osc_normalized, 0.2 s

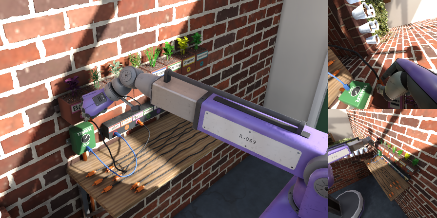R 784 188 264, 63 -7 -78, 12 99 0, 0, tips 15 38 121, 16 62 122, 7 32 70, -8 29 64, -17 31 56. Base. Camera -41 696 878, 58 -62 -53, -73 -68 0

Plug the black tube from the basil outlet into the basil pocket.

[0.014, 0.003, 0.003, 0.000, 0.000, 0.000, 1.00, 0.000, 0.000, 0.000, 0.000, 0.000, 0.000, 0.000, 0.000, 0.000, 0.000, 0.000, 0.000, 0.000, 0.000, 0.000, 0.000, 0.000, 0.000]
